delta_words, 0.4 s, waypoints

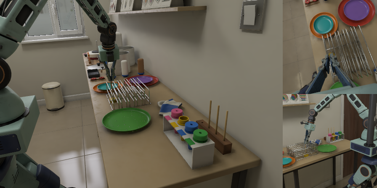R -182 319 1078, -8 94 33, 96 -2 28, 5. Base. Camera 466, -2 37 93, 100 5 0

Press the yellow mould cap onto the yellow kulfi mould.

R right 12 away 4 tipnear 1 tipleft 7 close 5 B500500500
